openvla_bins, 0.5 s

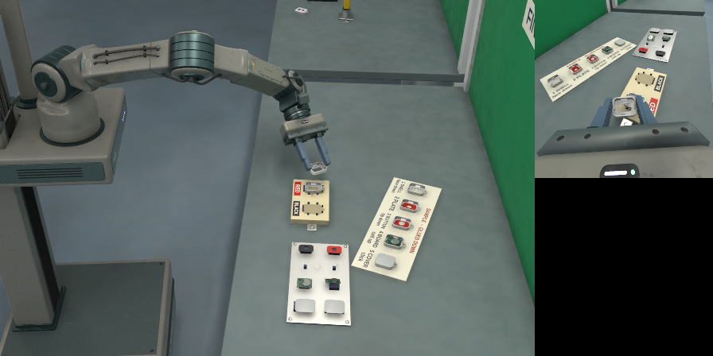R 125 -38 1776, 34 90 -27, -91 25 -32, 41. Camera 1101, 0 -80 -60

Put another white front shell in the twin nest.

122 161 83 129 182 169 87
